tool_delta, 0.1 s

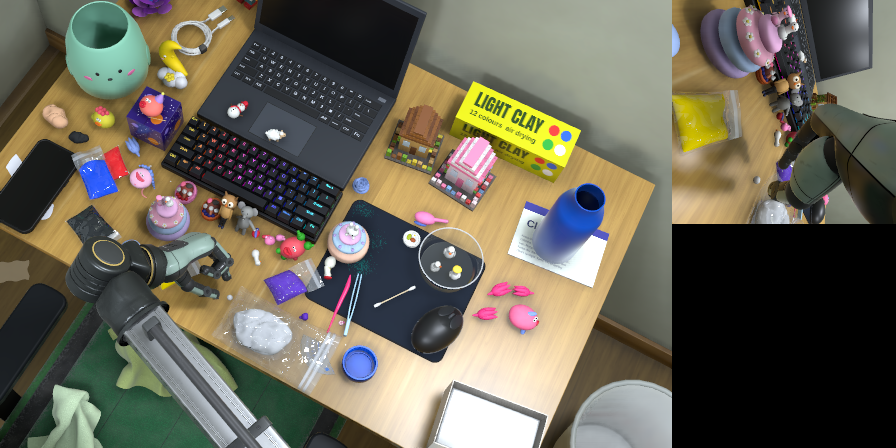R -75 1423 484, 57 77 -30, 47 0 88, 8, tips 15 30 124, 15 63 126, 6 44 74, -10 40 66. Camera 1470, 7 92 38, 100 -8 0

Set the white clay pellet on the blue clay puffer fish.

R504501516500500500501i500500500m500500500r500500500
